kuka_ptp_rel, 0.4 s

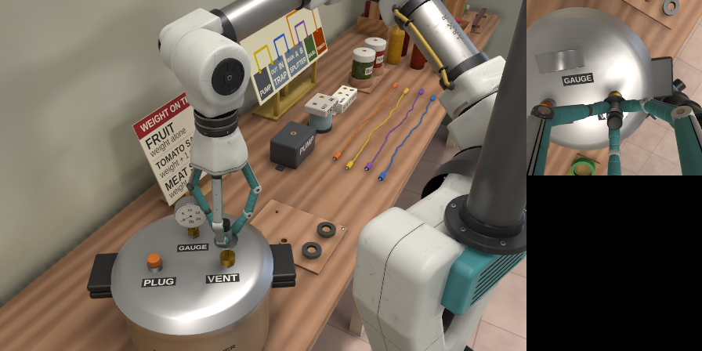R joints 127 10 -103 106 -59 77 71, 328 111 279, 0 -1 -100, -95 -32 0, 16, tips 0 -13 198, 13 7 198, -13 7 199. Torso joints 341. Camera -148 408 822, 62 -49 -61, -62 -78 0

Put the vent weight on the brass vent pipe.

PTP_REL {A1 -0.68, A2 -0.29, A3 -0.66, A4 0.53, A5 -0.92, A6 -0.97, A7 0.56}
GRIP(1.0)
